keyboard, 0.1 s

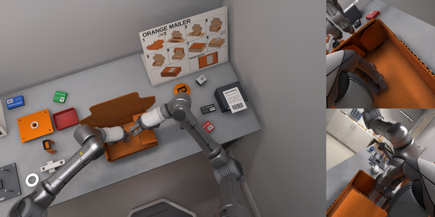R -91 1202 297, -39 91 -14, -85 -41 -32, 66, tips 12 8 134, 25 90 136, 7 89 135, -11 43 72. L -203 1300 272, 0 100 0, -94 0 -35, 30, tips 15 -27 134, 26 -73 135, 7 -74 135, -11 -44 71. Base. Camera 2099, 0 95 32, 100 0 0

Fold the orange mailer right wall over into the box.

R> d5 r3 w2 x8 thumb 0 1 0 index 0 -2 0 middle -1 -2 0
